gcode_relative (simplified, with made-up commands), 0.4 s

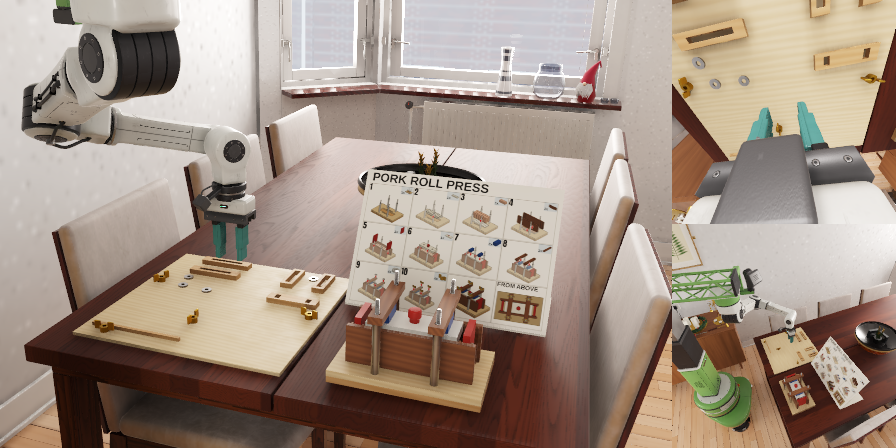R 696 171 123, 0 0 -100, 28 -96 0, 38. Base. Camera -343 -820 694, 77 54 -33, 58 -82 2

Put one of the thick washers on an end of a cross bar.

G91 G1 X5.0 Y70.6 Z-32.3
